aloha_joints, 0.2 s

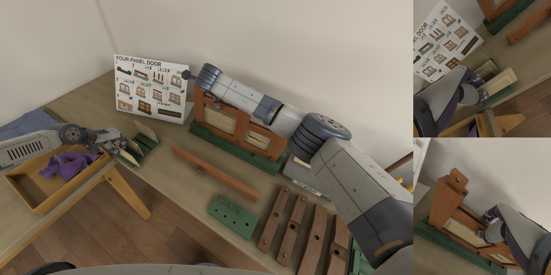R joints 72 3 -73 63 26 -90 81, 701 -11 222, 6 -4 -100, 89 -45 8, 18, tips 16 35 125, 22 69 128, 3 68 129, -10 41 66, -21 39 60. L joints 57 71 -85 86 98 -28 -26, 545 411 81, 1 0 -100, -87 50 -1, 5, tips 16 -37 125, 22 -57 126, 3 -57 126, -10 -40 66, -22 -39 59. Torso joints 829. Base. Head 4 50. Camera 127 5 696, 64 5 -77, 7 -100 0
[1.002, 1.237, -1.483, 1.498, 1.704, -0.484, -0.449, 0.05, 0.016, -0.037, 0.125, 0.022, -0.057, 0.126, 0.003, -0.057, 0.126, -0.010, -0.040, 0.066, -0.022, -0.039, 0.059, 1.254, 0.054, -1.281, 1.099, 0.448, -1.565, 1.419, 0.19, 0.016, 0.035, 0.125, 0.022, 0.069, 0.128, 0.003, 0.068, 0.129, -0.010, 0.041, 0.066, -0.021, 0.039, 0.060, 0.829, 0.000, 0.000, 0.000, 0.071, 0.874]

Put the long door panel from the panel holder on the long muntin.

[1.005, 1.236, -1.490, 1.496, 1.707, -0.479, -0.449, 0.00, 0.016, -0.063, 0.115, 0.021, -0.048, 0.123, 0.005, -0.044, 0.120, -0.010, -0.040, 0.065, -0.021, -0.039, 0.059, 1.216, 0.048, -1.300, 1.073, 0.422, -1.520, 1.440, 0.04, 0.017, 0.058, 0.117, 0.021, 0.058, 0.126, 0.004, 0.055, 0.125, -0.010, 0.041, 0.066, -0.021, 0.039, 0.060, 0.830, 0.000, 0.000, 0.000, 0.071, 0.874]
